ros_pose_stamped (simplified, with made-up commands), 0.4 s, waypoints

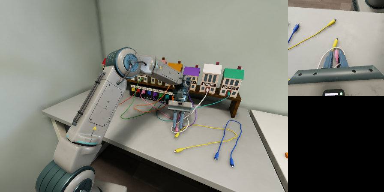R 420 -308 28, -57 1 -82, 2 100 0, 18. Base. Camera -112 -253 430, 88 19 -43, 21 -98 1
pose: {position: {x: 0.4199, y: -0.3084, z: 0.0277}, orientation: {x: -0.010, y: -0.954, z: -0.002, w: 0.300}}
gripper: {position: 0.0181}
base: {forward: 0.0000, left: 0.0000, turn_left: 0.000}

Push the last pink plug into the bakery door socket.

pose: {position: {x: 0.4197, y: -0.3081, z: 0.0152}, orientation: {x: -0.010, y: -0.954, z: -0.002, w: 0.299}}
